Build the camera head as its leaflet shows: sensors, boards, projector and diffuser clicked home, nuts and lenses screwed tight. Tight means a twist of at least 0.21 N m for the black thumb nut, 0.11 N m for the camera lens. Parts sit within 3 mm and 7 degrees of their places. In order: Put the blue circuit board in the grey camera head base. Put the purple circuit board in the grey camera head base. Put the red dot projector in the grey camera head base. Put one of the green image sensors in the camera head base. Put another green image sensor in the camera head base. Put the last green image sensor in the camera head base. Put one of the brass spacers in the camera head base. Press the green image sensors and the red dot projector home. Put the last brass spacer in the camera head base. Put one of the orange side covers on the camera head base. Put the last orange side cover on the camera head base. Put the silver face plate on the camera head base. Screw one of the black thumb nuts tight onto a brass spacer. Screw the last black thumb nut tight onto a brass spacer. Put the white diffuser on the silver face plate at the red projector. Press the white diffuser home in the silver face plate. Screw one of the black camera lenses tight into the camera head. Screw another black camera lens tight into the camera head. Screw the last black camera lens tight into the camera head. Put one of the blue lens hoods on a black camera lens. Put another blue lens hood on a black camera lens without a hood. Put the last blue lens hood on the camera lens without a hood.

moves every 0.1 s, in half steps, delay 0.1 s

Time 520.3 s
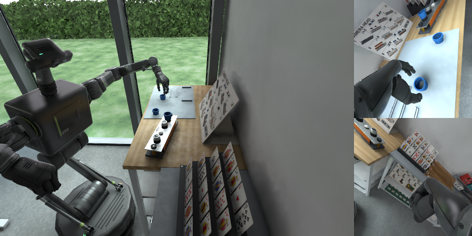C533 R397620338500600500600500499000t521544580i517548625m506543574r490540566l478539559e309602305 L468644563500600500435500576061t515491624i524416626m506416625r490460566l478460559e382610568

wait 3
L502496495
hold
L503498497
hold
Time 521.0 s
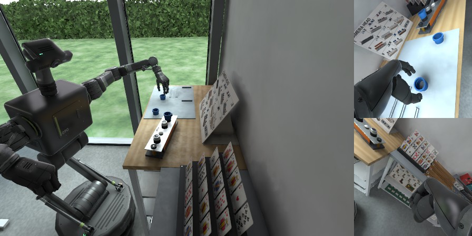C533 R397620338500600500600500499000t521544580i517548625m506543574r490540566l478539559e309602305 L468644563500600500435500576061t515491624i524416626m506416625r490460566l478460559e382610568

hold
hold
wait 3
L500520496
L500540496
